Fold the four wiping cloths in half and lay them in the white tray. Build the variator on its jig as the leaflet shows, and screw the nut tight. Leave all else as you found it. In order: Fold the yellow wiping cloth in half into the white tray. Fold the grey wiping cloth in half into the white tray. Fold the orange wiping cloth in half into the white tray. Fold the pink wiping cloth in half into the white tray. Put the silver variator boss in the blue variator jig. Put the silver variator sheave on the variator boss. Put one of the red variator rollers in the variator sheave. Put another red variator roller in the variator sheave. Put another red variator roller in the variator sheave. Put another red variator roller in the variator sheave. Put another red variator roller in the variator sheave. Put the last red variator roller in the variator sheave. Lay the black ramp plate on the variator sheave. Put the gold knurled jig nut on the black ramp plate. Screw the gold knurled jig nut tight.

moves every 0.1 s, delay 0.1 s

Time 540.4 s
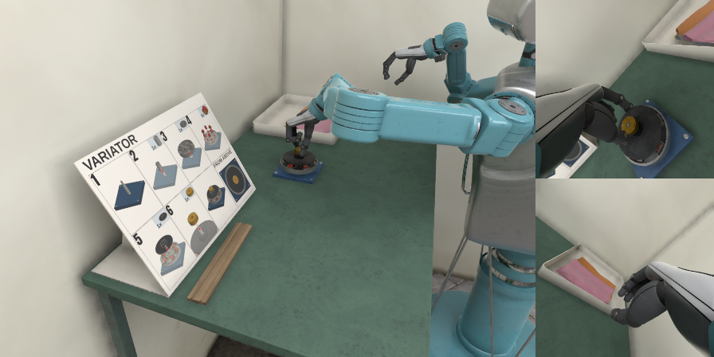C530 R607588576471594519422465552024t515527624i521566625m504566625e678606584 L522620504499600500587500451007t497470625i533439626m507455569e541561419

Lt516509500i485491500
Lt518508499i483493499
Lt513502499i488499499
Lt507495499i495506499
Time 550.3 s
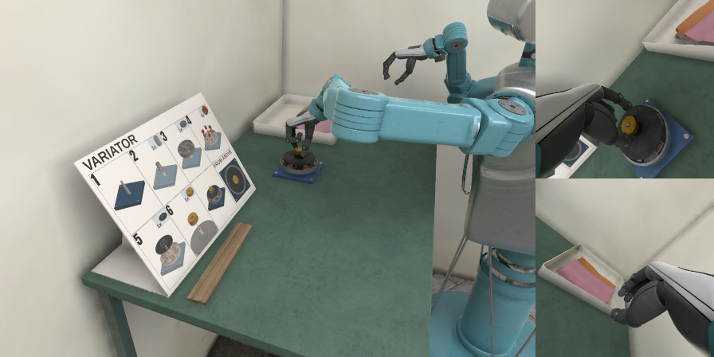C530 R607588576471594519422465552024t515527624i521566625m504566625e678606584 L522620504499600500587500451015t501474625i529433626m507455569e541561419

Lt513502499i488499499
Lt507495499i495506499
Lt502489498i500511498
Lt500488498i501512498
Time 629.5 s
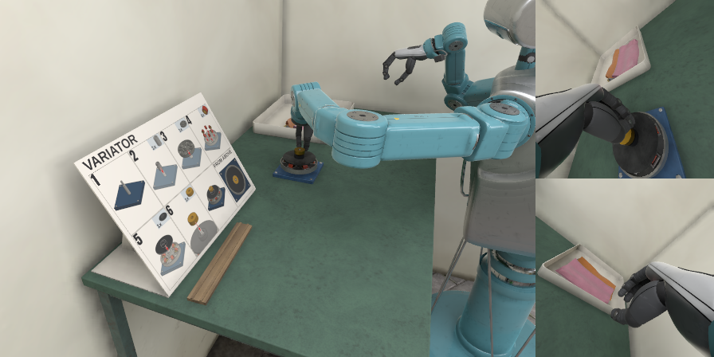C530 R607588576471594519422465552024t515527624i521566625m504566625e676606584 L526621507501600501504501400000t523453617i522447624m504444626e541570412

Lt498484488i496520489
Lt497491493i497512495m501511494
Lt494511501i499492502m500495498
Lt493529505i499473505m500484500
Lt493533505m500484500
Lt493534507i501479502m501482500
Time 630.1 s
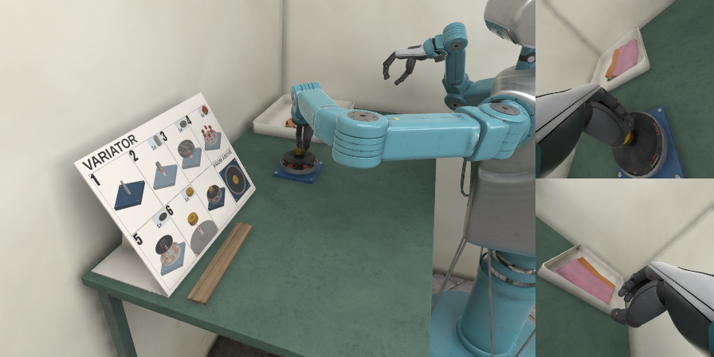C530 R607588576471594519422465552024t515527624i521566625m504566625e676606584 L526620507501600501504501400001t521456615i520440626m504439625e541570412

Lt492526504i500493499m500491500
Lt498507502i500498498m500496499
Lt500498501i500501498
Lt502493501
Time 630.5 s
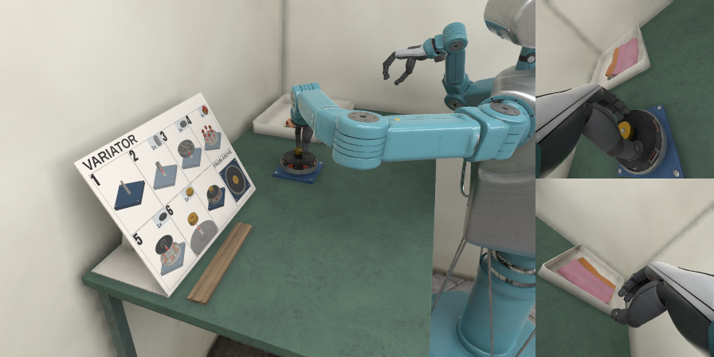C530 R607588576471594519422465552024t515527624i521566625m504566625e675606584 L526621506501600501505501400055t514492623i521421628m504423626e541570412

Lt501494500i500501499
hold
Lt500498500
Li500501500
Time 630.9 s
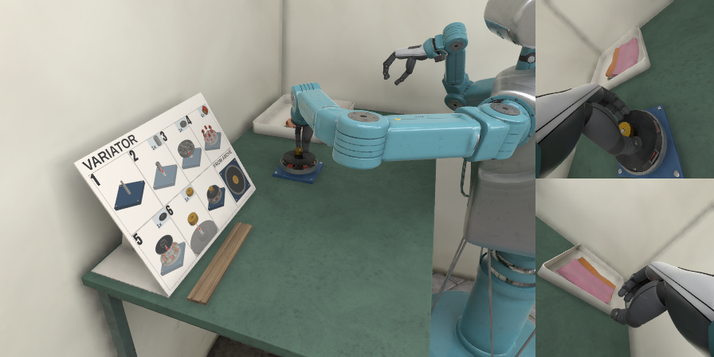C530 R607588576471594519422465552024t515527624i521566625m504566625e676606584 L526621506501600501505501400046t515484623i521422626m504424625e541570412

Lt500499501
hold
Lt500498501i500501499
hold
Lt500499500
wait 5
L494500497500501501500
L489500494499502501500
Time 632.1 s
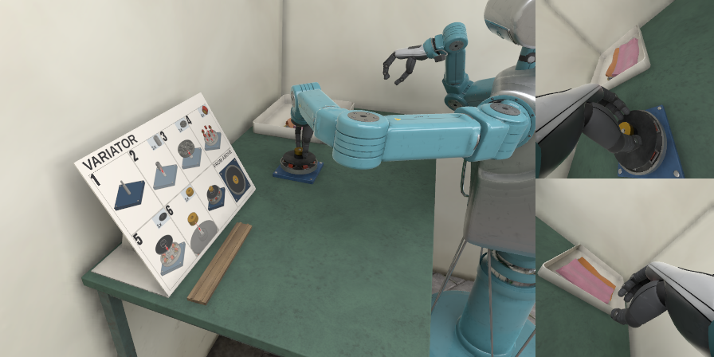C530 R607588576471594519422465552024t515527624i521566625m504566625e676606584 L525621506501600501505501400044t515483624i521424625m504424625e541570412

L492500495499504500500
L497500498500505500500
L500500500500505500500
L500500500500505500500
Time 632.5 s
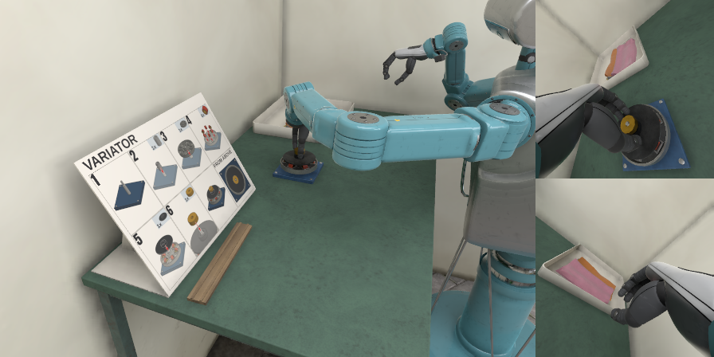C530 R607588576471594519422465552024t515527624i521566625m504566625e676606584 L522621504500600500499500400044t515483624i521424625m504424625e541571412

L500500501500504500500
hold
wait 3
Lt500495500i500505500m500504500
hold
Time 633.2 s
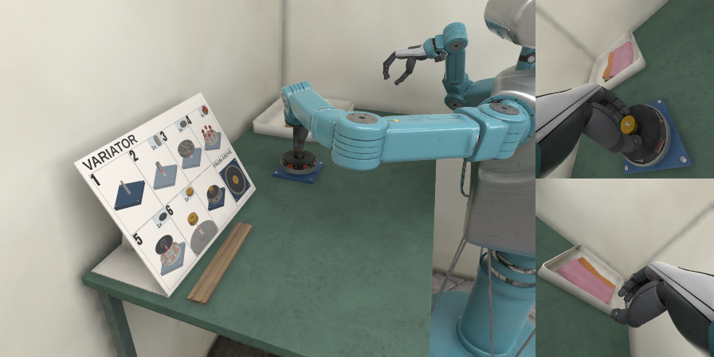C530 R607588576471594519422465552024t515527624i521566625m504566625e676606584 L522621504500600500495500400044t515483624i521424625m504424625e541571413

Lm500504500
Lt500496500i500504500m500504500
Lt500496500i500504500m500504500
Li500504500m500504500
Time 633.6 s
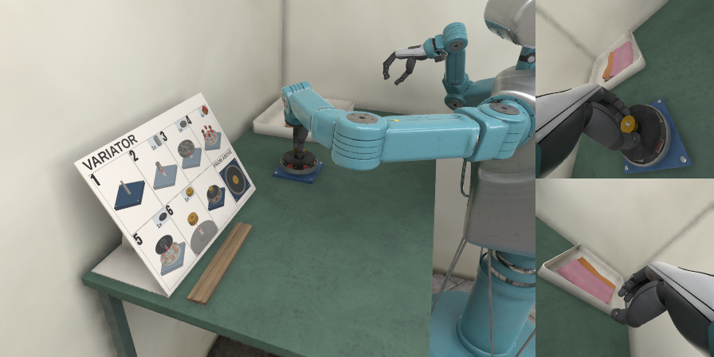C530 R607588576471594519422465552024t515527624i521566625m504566625e676606584 L522621504500600500495500400034t516478624i521429625m504428625e541571413

Lt500501500i500504500m500504500
Li500504500m500504500
Li500499500m500504500
Li500499500m500504500
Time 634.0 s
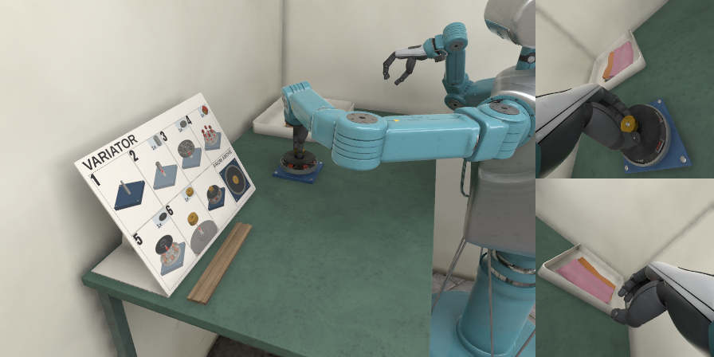C530 R607588576471594519422465552024t515527624i521566625m504566625e676606584 L522621504500600500495500400029t516477624i521433625m504433625e541571413

L500500499m500504500
Lm500504500
Lt500488498i500507498m500503499
Lt502477494i499514496m500506497
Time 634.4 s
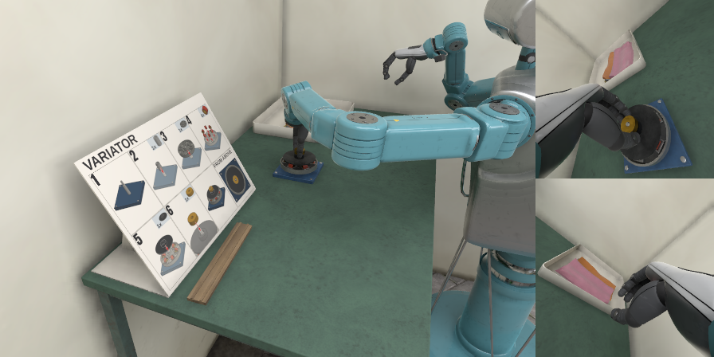C530 R607588576471594519422465552024t515527624i521566625m504566625e676606584 L522621504500600500495500400028t515478624i521432625m504437626e541571412

Lt503467488i499521493m501510495
Lt502474491i499517494m501509496
Lt502474491i499518494m501510496
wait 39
L500500500500502500500
L500500500500504500500
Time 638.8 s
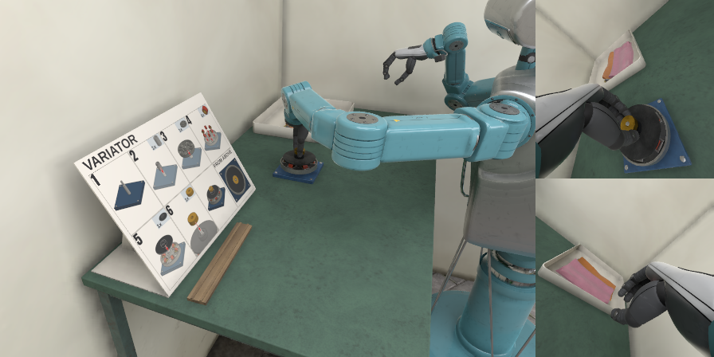C530 R607588576471594519422465552024t515527624i521566625m504566625e676606584 L522621504500600500495500400023t516474624i521434625m504437625e541571412

L500500500500505500500
L500500500500506500500
L500500500500506500500
L501500500500505500500t500470489i500520493
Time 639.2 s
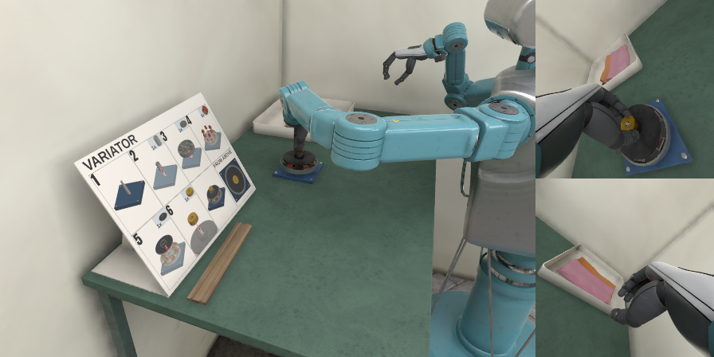C530 R607588576471594519422465552024t515527624i521566625m504566625e676606584 L522621504500600500488500401023t517474624i521434625m504437625e541572413

Lt500467487i500523492m501511496
Lt501463484i499525490m501512495
hold
hold
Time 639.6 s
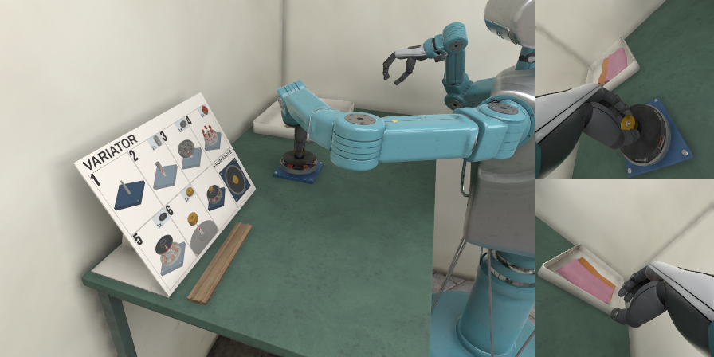C530 R607588576471594519422465552024t515527624i521566625m504566625e676606584 L522621504500600500484500401022t518473624i523435625m504437625e540572414

hold
L500500500500504500500
L500500500500506500500
L500500500500507500500
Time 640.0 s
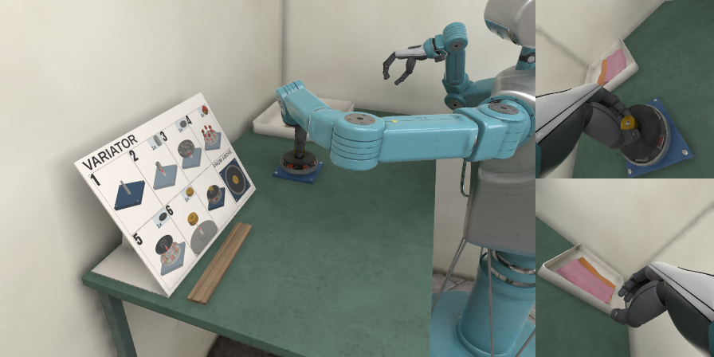C530 R607588576471594519422465552024t515527624i521566625m504566625e676606584 L522621504500600500480500402022t518473624i521435625m504437625e540572414

L501500500500507500500t499464484
L501500500500507500500
L501500500500507500500
L501500500500508500500
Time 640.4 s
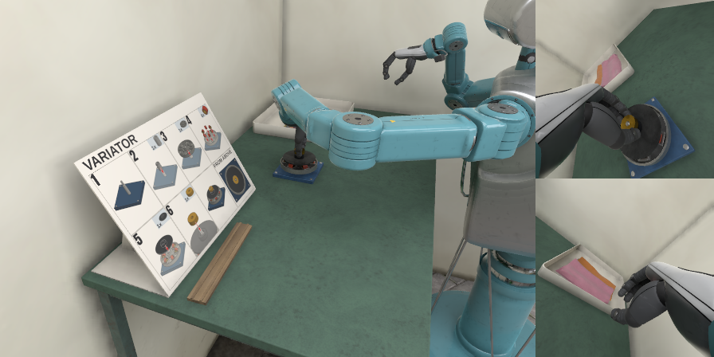C530 R607588576471594519422465552024t515527624i521566625m504566625e676606584 L522621504500600501472500404022t520473624i520435625m504438625e540573416

L501500500500508500500t496464484
hold
hold
Lt493464484
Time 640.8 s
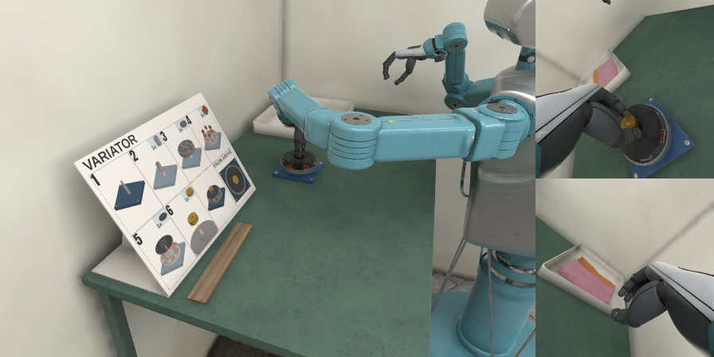C530 R607588576471594519422465552024t515527624i521566625m504566625e676606584 L522621504500600501465501406021t521473624i520434625m504438625e540574418

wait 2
L501500500499504500500
L501500500499506500500t492464484
L502500499500507500500
L502500499500507500500
L502500500500507500500t490464484i500526489e499497505
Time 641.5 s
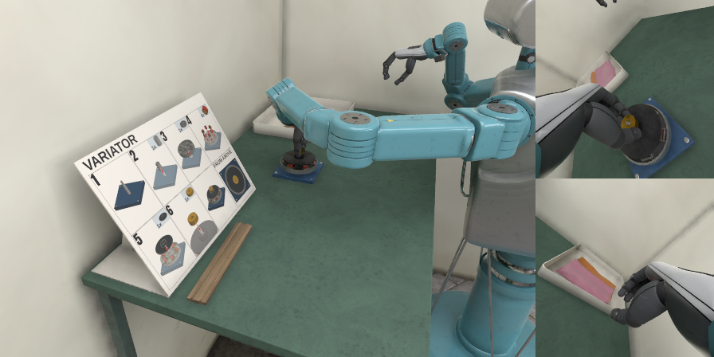C530 R607588576471594519422465552024t515527624i521566625m504566625e676606584 L522621504500600500460500408022t521473624i520434625m504439625e540574419

L503500500500506500500
L503500499500505500500t498465485
L504500498499503499500t507470487i499526489
Lt518478491i499526490m500510496
